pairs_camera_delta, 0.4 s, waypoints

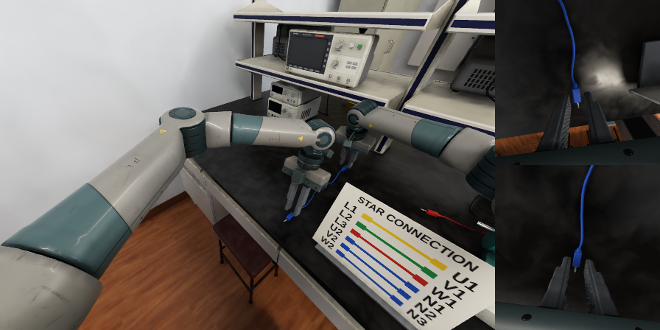R 426 -9 790, 21 61 77, -66 -49 57, 23. L 150 145 607, -14 87 47, 67 44 -60, 23. Base. Camera 546, 0 -76 -65

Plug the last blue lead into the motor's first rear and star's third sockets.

R: position x=+0 y=+22 z=+18 rotation rx=-0.2 ry=+0.1 rz=+0.3 | L: position x=-1 y=+23 z=+18 rotation rx=+0.0 ry=-0.2 rz=-0.2 | base forward=+0 left=+0 turn_left=+0.0
